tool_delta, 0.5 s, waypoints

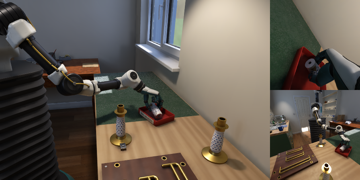R 118 481 937, 23 94 -26, 94 -13 33, 32, tips 16 23 124, 23 69 125, 6 71 125, -10 42 56, -22 42 51. Base. Camera 526, 1 37 93, 100 -2 0

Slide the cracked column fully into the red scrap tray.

R506498516499481498485t500522494i500491497m500488496r500499501l500500500 B500500500
